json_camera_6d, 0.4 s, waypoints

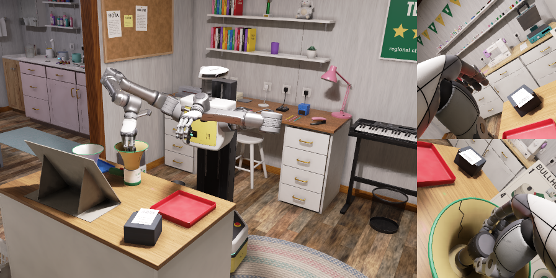R -379 51 1925, -4 94 33, -8 33 -94, 34, tips 14 25 133, 26 75 135, 6 74 134, -11 46 60. L -112 -3 1751, -18 97 -16, 24 21 95, 93, tips 10 3 134, 25 -106 136, 7 -105 135, -11 -107 131. Base. Camera 881, 3 -94 -33
{"right": {"position": [-0.379, 0.051, 1.925], "rotation": [0.996, 0.063, -0.066, -0.083, 0.328, -0.941], "gripper": 0.034, "thumb": [0.014, 0.025, 0.133], "index": [0.026, 0.075, 0.135], "middle": [0.006, 0.074, 0.134], "ring": [-0.011, 0.046, 0.060]}, "left": {"position": [-0.112, -0.003, 1.751], "rotation": [-0.952, -0.132, 0.275, 0.245, 0.207, 0.947], "gripper": 0.093, "thumb": [0.010, 0.003, 0.134], "index": [0.025, -0.106, 0.136], "middle": [0.007, -0.105, 0.135], "ring": [-0.011, -0.107, 0.131]}, "base": [0.000, 0.000, 0.000]}

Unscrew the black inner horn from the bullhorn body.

{"right": {"position": [-0.379, 0.050, 1.924], "rotation": [0.996, 0.062, -0.070, -0.087, 0.332, -0.939], "gripper": 0.036, "thumb": [0.014, 0.024, 0.133], "index": [0.026, 0.076, 0.135], "middle": [0.006, 0.075, 0.134], "ring": [-0.011, 0.046, 0.060]}, "left": {"position": [-0.113, -0.002, 1.750], "rotation": [-0.952, -0.133, 0.275, 0.244, 0.206, 0.948], "gripper": 0.093, "thumb": [0.010, 0.003, 0.134], "index": [0.025, -0.106, 0.136], "middle": [0.007, -0.105, 0.135], "ring": [-0.011, -0.107, 0.131]}, "base": [0.000, 0.000, 0.000]}
